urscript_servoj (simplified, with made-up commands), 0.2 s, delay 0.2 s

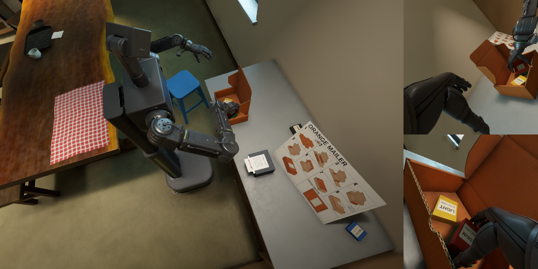R joints 56 24 -98 104 12 -63 76, 450 32 40, 8 3 -100, 91 41 8, 76, tips 13 -5 105, 18 84 106, 4 83 105, -11 84 102, -23 81 89. L joints -45 51 42 126 100 -44 -43, 379 351 217, 36 -25 -90, -73 52 -44, 78, tips 13 6 105, 17 -84 106, 3 -85 105, -11 -85 102, -23 -84 88. Torso joints 830. Base. Camera 235 -609 1119, -1 45 -89, 96 -26 -14
right: servoj([0.9809, 0.4118, -1.7098, 1.8154, 0.2174, -1.0968, 1.3337])
right: rq_move(14)
right: set_thumb([0.013, -0.005, 0.105])
right: set_index([0.018, 0.084, 0.106])
right: set_middle([0.004, 0.083, 0.105])
right: set_ring([-0.011, 0.084, 0.102])
right: set_little([-0.023, 0.081, 0.089])
left: servoj([-0.7846, 0.8817, 0.7330, 2.1977, 1.7475, -0.7721, -0.7514])
left: rq_move(7)
left: set_thumb([0.013, 0.006, 0.105])
left: set_index([0.017, -0.084, 0.106])
left: set_middle([0.003, -0.085, 0.105])
left: set_ring([-0.011, -0.085, 0.102])
left: set_little([-0.023, -0.084, 0.088])
set_torso([0.830])
set_base([0.000, 0.000, 0.0000])

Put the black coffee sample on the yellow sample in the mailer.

right: servoj([1.0047, 0.4234, -1.6947, 1.8650, 0.2482, -1.1353, 1.3227])
right: rq_move(9)
right: set_thumb([0.013, -0.006, 0.105])
right: set_middle([0.004, 0.084, 0.105])
right: set_ring([-0.010, 0.085, 0.102])
right: set_little([-0.024, 0.084, 0.087])
left: rq_move(5)
left: set_thumb([0.013, 0.007, 0.105])
left: set_middle([0.003, -0.085, 0.106])
left: set_ring([-0.011, -0.086, 0.102])
